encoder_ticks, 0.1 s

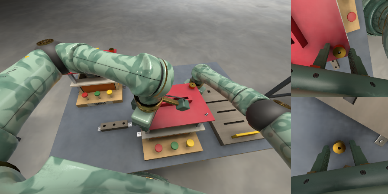R joints 72 14 -77 46 95 -92 -91, 601 -168 20, 0 0 -100, -50 -86 0, 45. L joints 90 19 -84 129 128 -121 -132, 307 38 224, 0 0 -100, -98 22 0, 42. Torso joints 316. Base. Camera 147 14 583, 59 12 -80, 19 -98 0
2867,2207,1167,2570,3127,1003,1015,45,3070,2267,1098,3514,3503,668,546,42,316,0,0,2048

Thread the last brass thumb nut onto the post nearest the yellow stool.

2862,2201,1168,2555,3120,1014,1002,45,3088,2268,1105,3514,3525,669,546,42,316,0,0,2048
